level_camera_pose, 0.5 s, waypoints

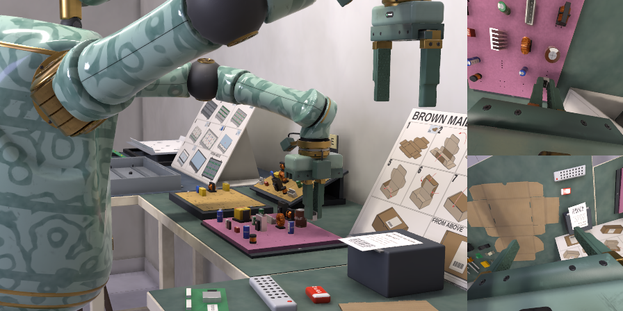R 229 52 938, 0 100 0, -28 0 96, 110. L 163 318 1395, 0 100 0, 93 0 36, 10. Base. Camera 374, 0 14 99, 100 0 0
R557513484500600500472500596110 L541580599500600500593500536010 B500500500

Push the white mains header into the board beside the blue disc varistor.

R557513485500600500472500596110 L528572616500600501593500537000
